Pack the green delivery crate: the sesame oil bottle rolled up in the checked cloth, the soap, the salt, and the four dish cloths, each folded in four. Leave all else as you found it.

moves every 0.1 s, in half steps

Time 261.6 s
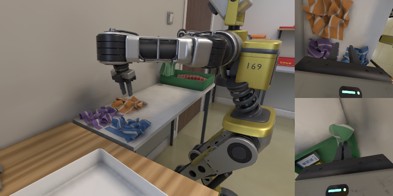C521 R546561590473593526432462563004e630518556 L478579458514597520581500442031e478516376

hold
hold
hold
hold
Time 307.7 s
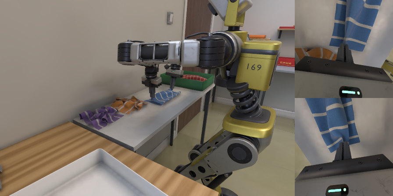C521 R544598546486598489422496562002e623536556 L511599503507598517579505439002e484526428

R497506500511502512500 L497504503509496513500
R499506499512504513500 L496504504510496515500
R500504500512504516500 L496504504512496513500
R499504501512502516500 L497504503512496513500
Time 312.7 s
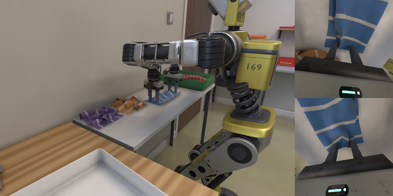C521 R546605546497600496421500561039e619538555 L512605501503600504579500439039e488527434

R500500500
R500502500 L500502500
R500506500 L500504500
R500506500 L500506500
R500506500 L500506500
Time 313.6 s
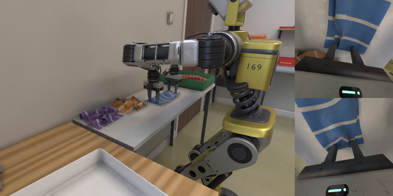C521 R546606546497600496421500561048e618538555 L512606501503600504579500439048e488528434

R496506504 L496506504
R496506504500500500505 L496508504500500500504
R496504504 L493506504
R496506504500500500505 L494506502500500500505
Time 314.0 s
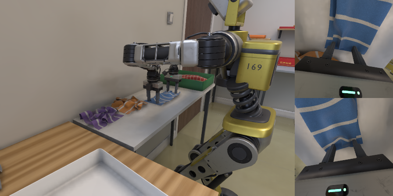C521 R545606547497600496421500561057e617538555 L511606502504600504579500439057e488528435

R494506505 L493506504
R494506505500500500505 L493506504500500500505
R494506505 L493506504
R496504504500500500504 L494506502500500500505
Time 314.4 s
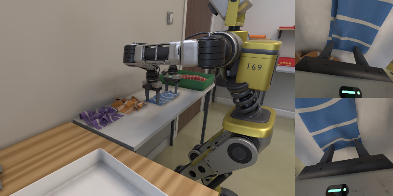C521 R544606548497600496421500561066e616539555 L510606503504600504579500439067e488529435

R496504504 L493506504
R496506504500500500505 L496506504499500501505
R494506505 L496506504
R496504504 L494506502
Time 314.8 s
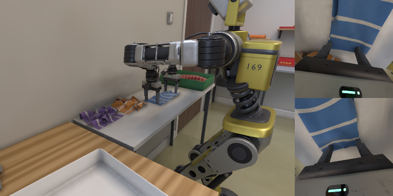C521 R543606548497600496421500561071e615539555 L509606504503600504579500439072e489529436

L494506502
R497504503
hold
hold
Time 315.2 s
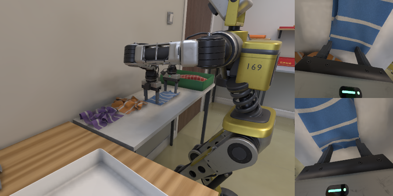C521 R543606549497600496421500561071e615539555 L509606504503600504579500439072e489529436

R500496500 L499498501
R500484500 L497488500
R499472501500500503500 L497474497503498500500
R499462499500500503497 L499462496504498499497
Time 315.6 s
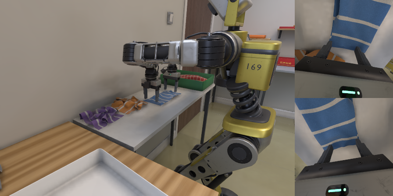C521 R542602549496600496421499561071e616538555 L509602503503600505580500439071e488527435

R499460496 L498456491503500497500
R496462493500500500497 L497454487504500496497
R491464484501500499500 L497456476506500495500
R487468477503500497496 L499456466507500493496
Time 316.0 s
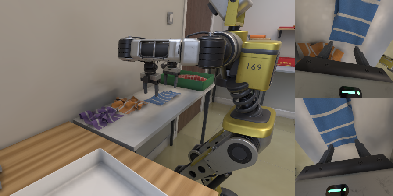C521 R541594546497600497421499561061e615535556 L508593499506599509579500439062e484522429

R483476469503500497500 L498458456507500493500
R478484463503500497496 L496462450507500493496
R473490457503500497500 L495468440506500495500
R469492450503500497497 L494468430506500495496
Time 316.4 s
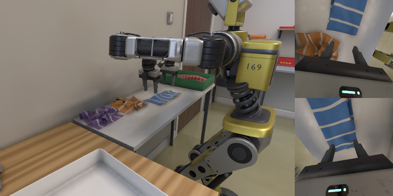C521 R536591538499600499421499561054e609535555 L507585488510598515579501439054e479518415

R464494444503500497500 L493470423504500496500
R461494441504500496496 L492474419504500496496
R462496443504500496500 L492482419
R465498443503500497497 L492488419502500496500
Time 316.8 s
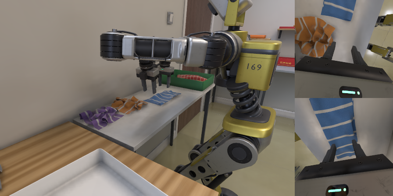C521 R529589527501600502421500561050e596535552 L506580473512598518580501439050e476516395

R465502446503500497500 L490494423
R466504450504500499497 L489498424501500499495
R467508451504500499500 L490500426e516498416
R467510451503500497497 L490500426e522498422
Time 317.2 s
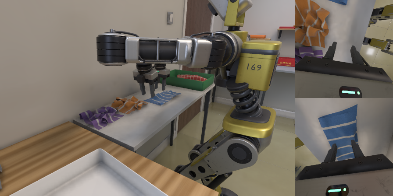C521 R521591514503600505421499561041e584537547 L503579454513597520580501439045e478517376

R467516451503500497500 L488500430499502499500
R469520453503500497500 L487502428500502497495
R469524453503500497500 L489502427
R469524456503500497496 L488500430
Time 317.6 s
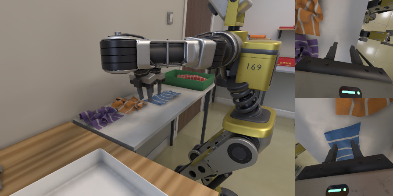C521 R515594506505600507421500561041e574539540 L501579441515597520579500439040e485518359

R474522464 L490500444
R483518475503500500500 L494500460
R491510487 L496500480
hold
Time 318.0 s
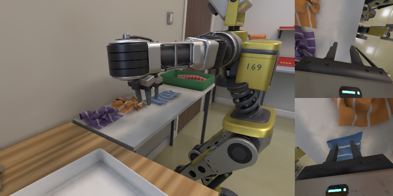C521 R511598500506599509421499561037e568540535 L499579432515597520579500439040e491519349

hold
hold
R500508500
R500518500
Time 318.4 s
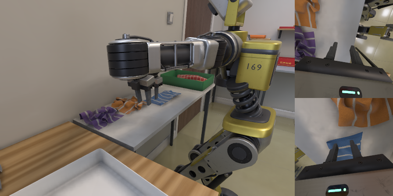C521 R511599500506599509421499561037e568541535 L499579432515597519579500439040e491519349

R501522499499500499500
R500522500
R500522500
R500520500
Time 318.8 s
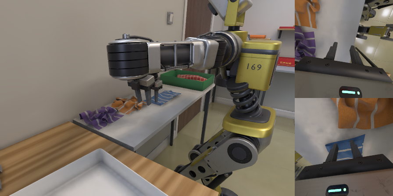C521 R511604500506599508421500561037e568543534 L499579432515597519579500439040e491519349

R500512500
hold
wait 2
R500502500
R500506500
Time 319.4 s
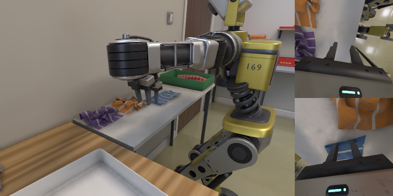C521 R511605500506599508421500561037e568544533 L499579432515597519579500439040e491519349

R501510501
R501510501
R501508501
R501510501
